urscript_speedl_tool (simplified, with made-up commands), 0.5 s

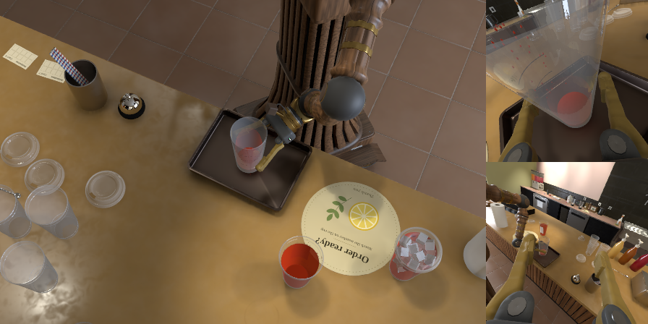R -173 960 1155, 8 15 -98, -100 1 -8, 100. L -3 1390 693, -80 35 -49, -52 0 86, 100. Camera 1468, -1 90 43, 100 1 0

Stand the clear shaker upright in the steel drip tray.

right: speedl(in_tool([0.000, 0.000, 0.000, 0.00, 0.00, 0.00]), a=5)
right: rq_move(0)
left: speedl(in_tool([0.003, -0.001, -0.123, 0.00, 0.00, 0.00]), a=5)
left: rq_move(0)
